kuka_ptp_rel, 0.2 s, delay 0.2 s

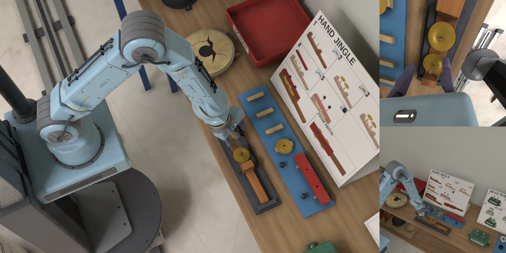R joints 15 40 -4 124 -80 12 -64, 485 -184 54, 16 -28 -95, -87 -49 0, 58. Torso joints 537. Camera 253 -792 1454, 9 45 -89, 92 -38 -10

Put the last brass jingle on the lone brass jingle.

PTP_REL {A1 7.13, A2 3.52, A3 7.84, A4 -8.55, A5 4.60, A6 5.75, A7 -17.01}
